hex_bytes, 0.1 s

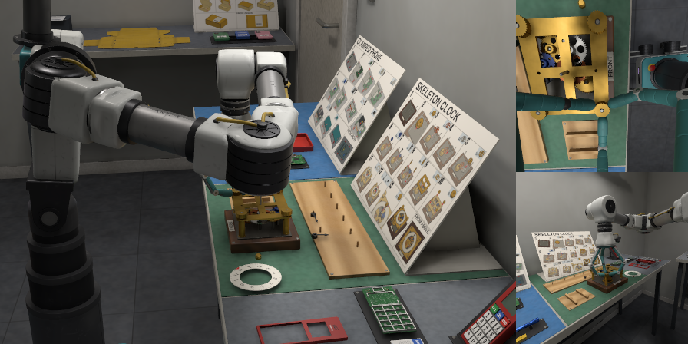R -49 632 1356, -1 100 0, -91 0 43, 22, tips 0 -17 165, 16 7 167, -14 10 167. Camera 683, 0 38 92, 100 1 0

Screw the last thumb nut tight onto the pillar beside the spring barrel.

800800800800800800D2E800800800800800800800800800
